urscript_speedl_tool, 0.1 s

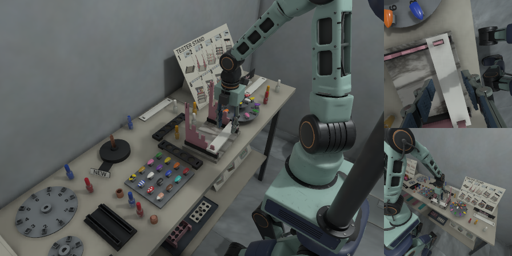R 135 701 839, 1 100 0, 83 -1 -55, 51. Base. Camera 796, 0 65 76, 100 0 0

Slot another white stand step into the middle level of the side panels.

speedl(in_tool([0.174, 0.001, -0.141, 0.09, -0.03, -0.01]), a=5)
rq_move(161)
set_base([0.000, 0.000, 0.00])
